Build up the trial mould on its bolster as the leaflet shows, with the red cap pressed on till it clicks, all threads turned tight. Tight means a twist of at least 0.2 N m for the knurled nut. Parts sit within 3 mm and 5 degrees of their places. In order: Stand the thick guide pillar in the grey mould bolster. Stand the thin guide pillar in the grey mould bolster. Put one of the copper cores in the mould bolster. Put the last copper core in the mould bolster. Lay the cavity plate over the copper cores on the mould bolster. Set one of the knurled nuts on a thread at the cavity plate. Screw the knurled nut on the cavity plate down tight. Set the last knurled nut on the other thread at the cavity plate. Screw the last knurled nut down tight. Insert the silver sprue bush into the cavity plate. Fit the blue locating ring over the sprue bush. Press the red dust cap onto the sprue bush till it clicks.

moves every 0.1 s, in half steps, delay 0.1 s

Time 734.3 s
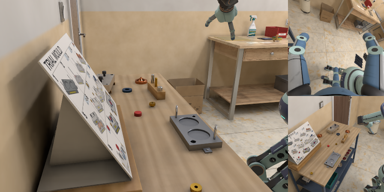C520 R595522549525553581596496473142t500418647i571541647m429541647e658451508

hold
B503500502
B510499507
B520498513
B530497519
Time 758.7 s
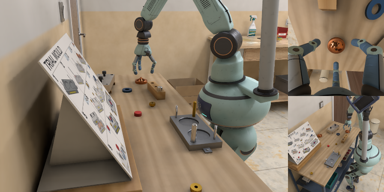C520 R495588576499600500403499523089t500447646i545526647m454527646e545460539

R494530513
hold
hold
hold
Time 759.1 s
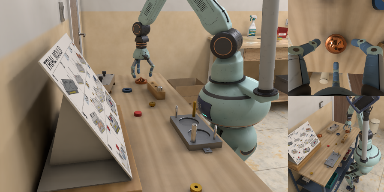C520 R494594579500600500403500523089t500447646i545526647m454527646e540465544

R500512500t500505500i496498500m505497500
R499524502
R499530502t500505500i496498500
R500532500t500505500i496497500m504497500
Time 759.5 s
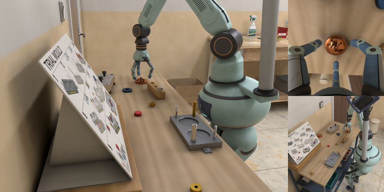C520 R493598579500600500403500523081t500452646i542524647m458524646e537467545

R500528500t500505500i496497500m504497500
R500520500t500505500i496497500m504497500
R498510499t500505500i496498500m504498500
Rt500505500i495498500m504498500
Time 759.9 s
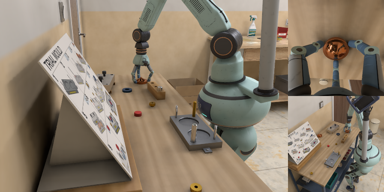C520 R493602579500600500403500523070t500457646i538521647m463521646e535469547

R500500500t500499500i495498500m504498500
Rt500505499i493496499m507496499
Rt500518496i478487493m522487493
Rt500531489i464479483m536480483
Rt500534487i460477479m540477479
R500500500
Rt500532488
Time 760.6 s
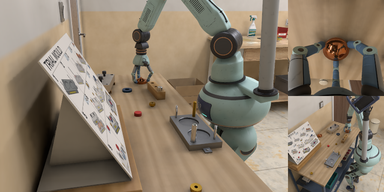C520 R493602579500600500403500523064t500461646i535520646m465520646e535469547

Rt500531488
R501494498
R502472494
R506446484502500501500
R517430454506500505500
R530424423509502510500
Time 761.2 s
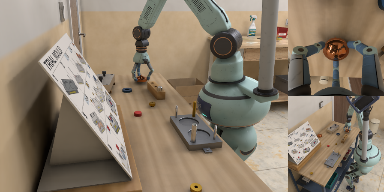C520 R494595576499600501403498523064t500461646i535521646m465520646e542463540

R535434407510502516500
R539450400509502518500
R540462395507502516500
R540466393503502515500
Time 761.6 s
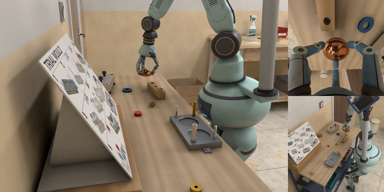C520 R502583556487599509404485524064t500461646i535520646m465520646e561451524

R541470391498500509500
R541472391493500499500
R537476393489502491500
R535478392487502487500
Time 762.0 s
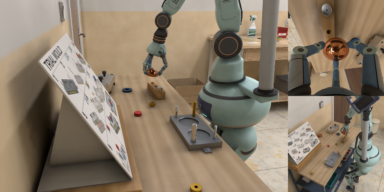C520 R510576532483598508405481525064t500460646i535520646m465520646e577447518

R538480391486502486500
R539480390486502489500
R538480389488502490500
R538484389488502493500
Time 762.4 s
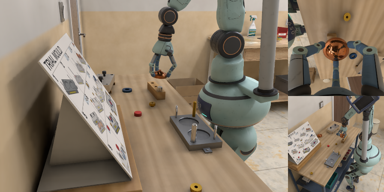C520 R519573508491600500405491528064t500461646i535520646m465520646e584446519

R538486389489502494500
R539486390489502494500
R538490389491502495500
R538494386494502495500
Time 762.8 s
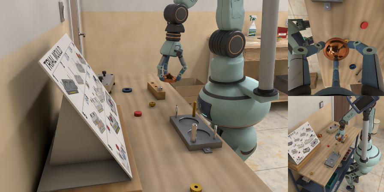C520 R528570484494600494405496530064t500461646i535520646m465520646e583446521

R538498386498502493500
R538502386502502494500
R537516390505500494500
R534530396508500494500
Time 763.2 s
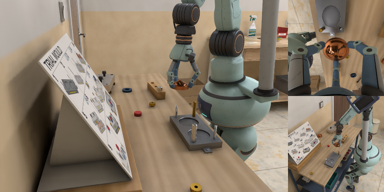C520 R536571459497600496405499532064t500461646i535520646m465520646e573448511

R524548424507502495500
R516562453
R507562480
R501556493
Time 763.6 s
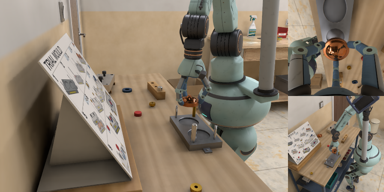C520 R541583445500600500405500533064t500461646i535520646m465520646e565453495

R497552500
R499548502
R500526500
hold
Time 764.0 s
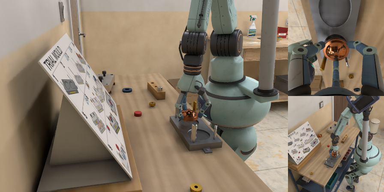C520 R541594445500600500405500533064t500461646i535520646m465520646e560458488

R500496500
hold
R500498500
R503504500
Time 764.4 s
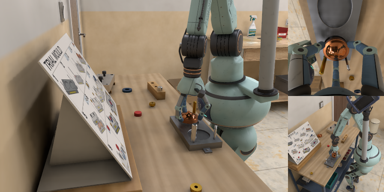C520 R541595445500600499405500533064t500461646i535520646m465520646e560458488

R503508500502500501500
R503510500
R501510498
R500504500
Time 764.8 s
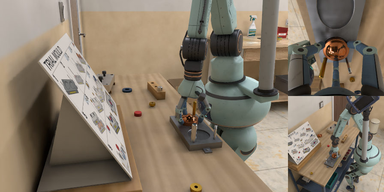C520 R542597445499600500405499533064t500461646i535520646m465520646e559459486

hold
hold
R500502500t500517496i478487493m522488493
Rt500501500i499500500m500500501
Rt500498500i502501500m498501500
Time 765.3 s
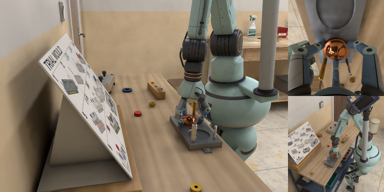C520 R542598445499600500405499533065t500460646i536521646m465520646e559459486

Rt500496500i503502500m497502500
R500502500501498498500t500490500i508505500m491505500
R500498500t500487500i511506500m489507500
R502478501498500499500t500491500i512507500
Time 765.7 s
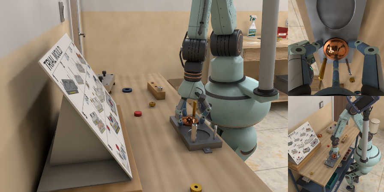C520 R542597445500600501405499532083t500450646i542524647m457524647e559459486

R502454501497502500500t500497500i506503500m497502500
R500436503489502504500i501500500
R500430503479500506500i498499500
R502436504474500507500
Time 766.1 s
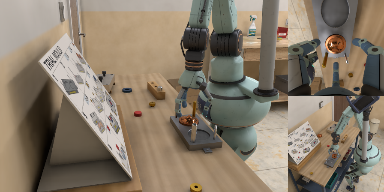C520 R542585445497600492405500533091t500447646i547527646m454527646e566452498

R500450503474500507500
R499472502485500506500
hold
hold
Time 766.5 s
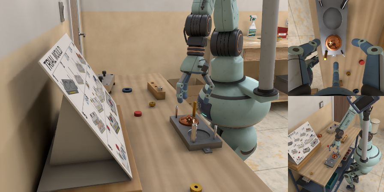C520 R542578445493598480405500533091t500447646i546527646m454526646e572449508

hold
hold
B499504500
B498510499
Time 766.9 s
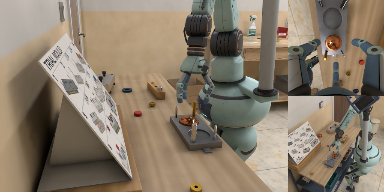C520 R542578445493598480405500533090t500447646i546527646m454526646e572449507

B497517498
B496523498
B495528498
B494532498
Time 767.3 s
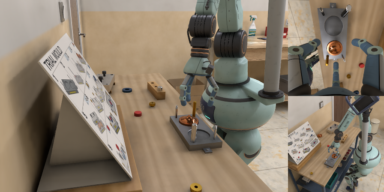C520 R545578436493598480406500533090t500447646i546527646m454526646e575449498

B494533498
B494533498
B495531498
B495529498
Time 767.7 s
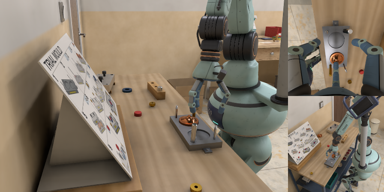C520 R550578422493598480406500534090t500447646i546527646m454526646e581449484

B496524498
B497518498
B498511499
B499505500
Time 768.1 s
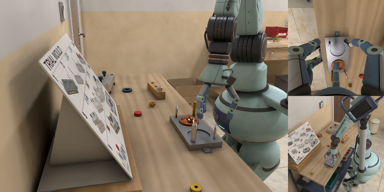C520 R553578414493598480406500534090t500447646i546527646m454526646e584449476

hold
hold
hold
hold
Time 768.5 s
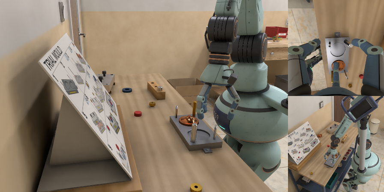C520 R553578415493598480406500534090t500447646i546527646m454526646e584449476

R495492527500498500500
R487486557502496501500
R461488575503496503500
R435494581503494505500
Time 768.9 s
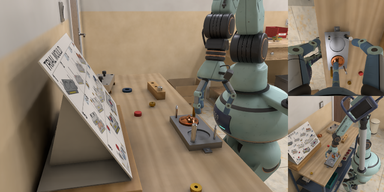C520 R549576425493598481405499532090t500447646i546527646m454526646e587448483

R419498579502494510500
R413500573506492515500
R410502571506492521500
R406506570507492526500
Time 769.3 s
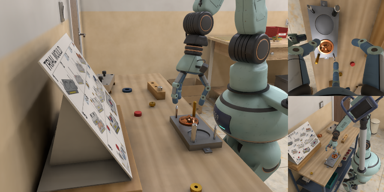C520 R530575441484597482404489526090t500447646i546527646m454526646e587448484

R404506566509492523500
R402506564512492517500
R401506563514490514500
R399508562515490513500
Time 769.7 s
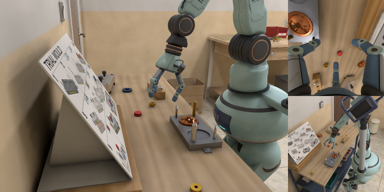C520 R509577456472595487405475518090t500447646i546527646m454526646e579450483

R401508560514490509500
R398508561514490509500
R398508561512490507500
R396510559513490506500
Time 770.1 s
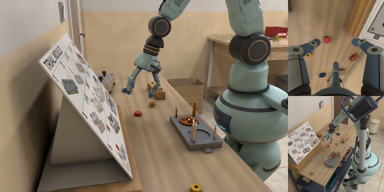C520 R488578469468595493405469508090t500447646i546527646m454526646e566454483

R396512557512490502500
R397512555509490495500
R394514552507490488500
R394514550506490484500
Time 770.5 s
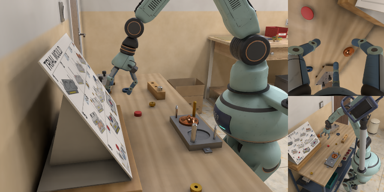C520 R465581481473596497404473498090t500447646i546527646m454526646e549464485

R391518547504490480500
R392520540502492478500
R390526529503492481500
R395532517502494486500
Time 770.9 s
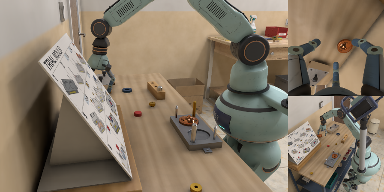C520 R442586490490599498401489491090t500447646i546527646m454526646e527486489

R426538498501496493500
R459536487501498498500
R482518487
R494506495
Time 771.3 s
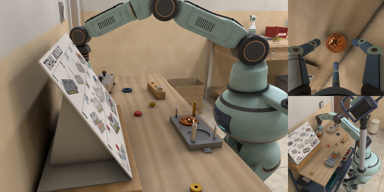C520 R431593489494600498401494489090t500447646i546527646m454526646e518502489

hold
hold
hold
hold
R500512500t500505500i496497500m505498500
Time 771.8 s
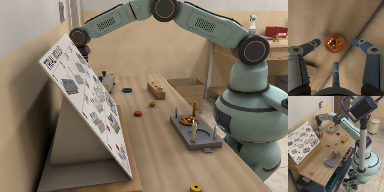C520 R431593489493600498401493489090t500447646i546527646m454526646e518502489

R499524502
R500532503t500505500i496497500m504497500
R502534501t500505500i495498500m504497500
R500528500t500505500i495498500m504497500
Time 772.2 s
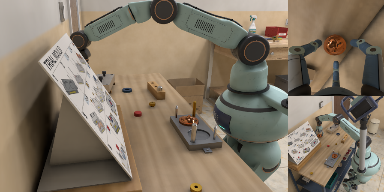C520 R431599489493600498401493489081t500452646i543524646m458524646e517505489

R498520499t500505500i495498500m504498500
R500512500t500505500i496497500m504498500
Rt500505500i496497500m504498500
Rt500499500i496497500m504498500
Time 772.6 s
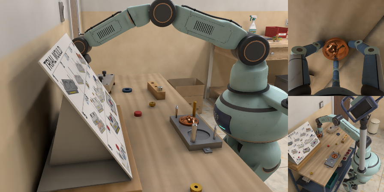C520 R431603489493600498401493489070t500457646i537522647m463522647e516506489

Rt500501500i499499500m501499500
Rt500513497i484491496m516490496
Rt500527492i469482488m531482488
Rt500534487i460477479m540477479
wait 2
R503474505
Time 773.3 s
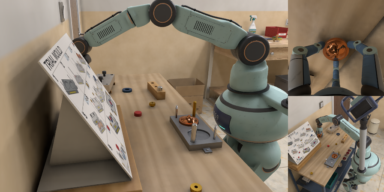C520 R431603489493600498401493489064t500461646i535521646m465520646e516506489

R515450510499502502500
R549438510499512507500
R587440502501520511500
R608448486499524517500
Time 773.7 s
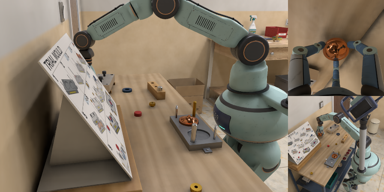C520 R438594491490599499401490495064t500461646i535521646m465520646e526488489

R614458470498528522500
R614468460495532522500
R611472454491532521500
R609474450484534516500
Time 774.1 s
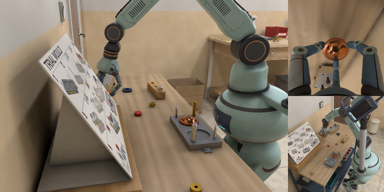C520 R462586484473596500405473517064t500460646i535521646m465520646e547465485

R609476447481536510500
R604478446480536502500
R602480447481536495500
R601480444479538491500
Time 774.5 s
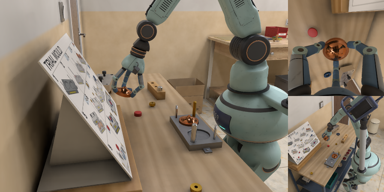C520 R485581472466594496416471546064t500460646i535520646m465520646e565455483

R600482442478536489500
R601484441478536489500
R599486440479538488500
R598488438481538482500
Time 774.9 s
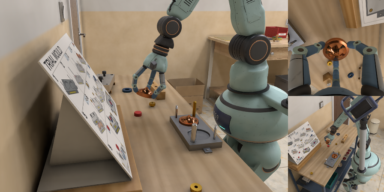C520 R507577459469595490431485571064t500461646i535521646m465520646e580449483

R596492434486536476500
R594496430497534472500
R591502428506534468500
R587512424511534471500
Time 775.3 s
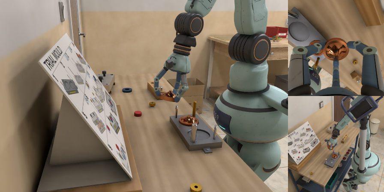C520 R528576445483598491452500588064t500461646i535521646m465520646e585448483

R579526420514532477500
R562546422514528486500
R544562425513524490500
R522566443509518495500
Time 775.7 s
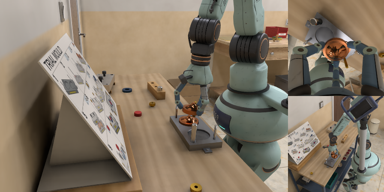C520 R545584429496600504474495596064t500461646i535521646m465520646e575453467

R501556467504510498500
R496534486
hold
hold
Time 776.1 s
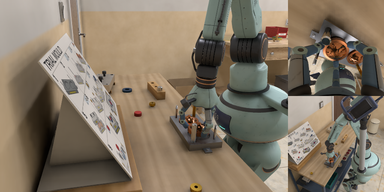C520 R546595422498600507480493598064t500461646i535521646m465520646e570458458

hold
R503502500
R504508501
R502512501
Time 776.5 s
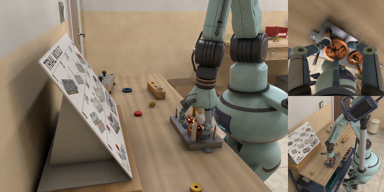C520 R546596422498600507480493598064t500461646i535521646m465520646e570458458

R500510500
R500504500
hold
R500502500501500498500
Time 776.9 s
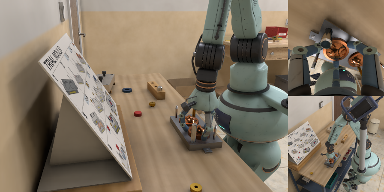C520 R546597422498600506480494598064t500461645i535521646m465521646e569459457

hold
Rt500530489i461476479m540477479
R500504500t500523493i469481487m532482487
Rt500508498i489493497m512493497
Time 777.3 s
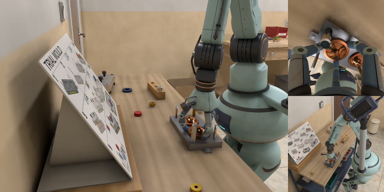C520 R546597422498600505480494598064t500461645i535521646m465521646e569459457

Rt500499500i501500500m499500500
Rt500497500i503501500m498501500
Rt500495500i504502500m496502500
Rt500481501i514508500m486508500
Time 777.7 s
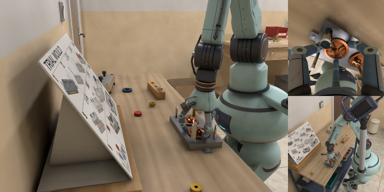C520 R546597422498600506480494598069t500460645i538522646m462522647e569459457

R500498500t500465500i523513500m476514499
R499474502502502501500t500448496i530517500m470517500
R495446506500508500500t500463495
R484420523496514502500t500492500
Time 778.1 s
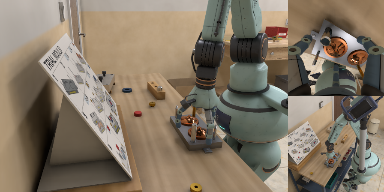C520 R546591423498600506483494598142t500411643i567539647m432539647e572456462

R470410545489520504500t500506503
R455420564484524507500
R443438578484528510500t500503502
R437456585484530516500
